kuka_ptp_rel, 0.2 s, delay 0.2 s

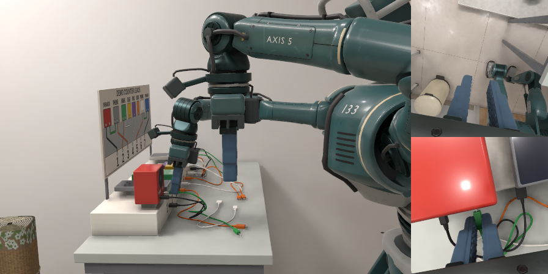R joints 94 29 -89 91 84 -88 62, 528 -105 98, 20 0 -98, 0 -100 0, 9. L joints -24 116 47 111 120 -99 39, 364 330 242, 0 0 -100, 0 -100 0, 22. Torso joints 367. Base. Camera 336 993 392, 10 -99 -14, -100 -9 -3

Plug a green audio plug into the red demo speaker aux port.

R: PTP_REL {A1 -0.12, A2 -0.46, A3 0.03, A4 -1.37, A5 -0.06, A6 0.11, A7 -0.90}
R: GRIP(0.0)
L: PTP_REL {A1 -0.07, A2 0.04, A3 -0.01, A4 -0.08, A5 -0.01, A6 0.04, A7 -0.06}
